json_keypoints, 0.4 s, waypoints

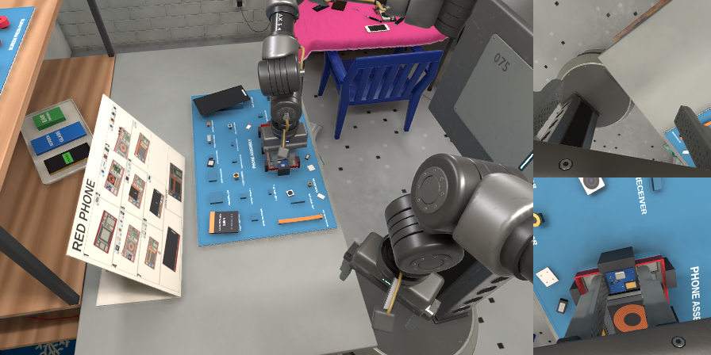R 428 -271 40, 0 0 -100, 100 -7 0, 31. L 401 189 245, 0 0 -100, 59 -81 0, 110. Base. Camera 623 349 836, -14 -58 -80, -97 23 0
{"right": {"points": [428.3, -270.8, 160.3, 402.9, -268.8, 40.2, 453.9, -272.6, 40.3]}, "left": {"points": [401.3, 188.8, 364.8, 439.6, 136.5, 244.6, 363.3, 241.8, 244.9]}, "base": [0.0, 0.0, 0.000]}

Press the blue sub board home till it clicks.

{"right": {"points": [428.4, -270.9, 168.9, 403.0, -268.9, 48.9, 454.0, -272.7, 48.9]}, "left": {"points": [401.4, 189.0, 364.7, 439.7, 136.8, 244.6, 363.4, 242.1, 244.8]}}
